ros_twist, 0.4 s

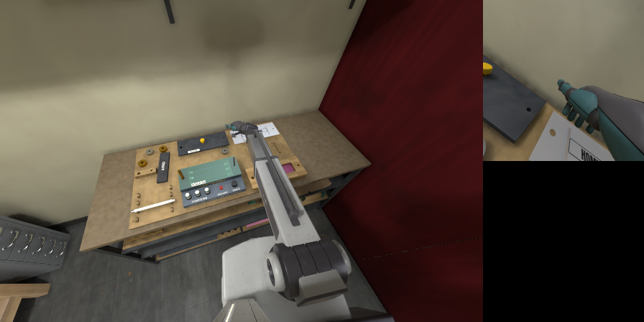R 830 133 906, 25 18 -95, 92 25 29, 0, tips 64 96 80, 22 63 102, 5 64 108, -12 59 102, -29 55 89. Base. Camera 28 164 1658, 60 -6 -80, -9 -100 0

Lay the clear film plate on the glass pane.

twist: {linear: {x: 0.161, y: -0.162, z: -0.036}, angular: {x: -0.12, y: 0.02, z: 0.00}}
gripper: {position: 0.000}
thumb: {thumb_x: 0.000, thumb_y: 0.000, thumb_z: 0.000}
index: {index_x: 0.000, index_y: 0.000, index_z: 0.000}
middle: {middle_x: 0.000, middle_y: 0.000, middle_z: 0.000}
ring: {ring_x: 0.000, ring_y: 0.000, ring_z: 0.000}
little: {little_x: 0.000, little_y: 0.000, little_z: 0.000}
cmd_vel: {linear: {x: 0.000, y: 0.000}, angular: {z: 0.000}}
